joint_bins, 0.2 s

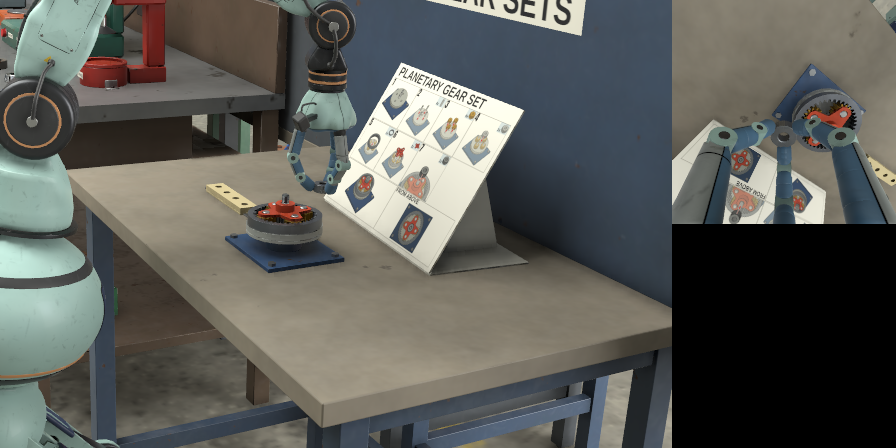R joints 20 9 114 4 48 -119, 376 -142 141, 0 0 -100, -10 99 0, 24, tips 0 -20 147, 17 10 147, -18 11 147. Torso joints 226. Base. Camera -443 -1565 619, 49 82 -32, 87 -50 5

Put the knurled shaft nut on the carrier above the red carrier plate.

123 125 133 127 126 105 17 128 128 128 128 128 128 128 128 128 128 128 128 128
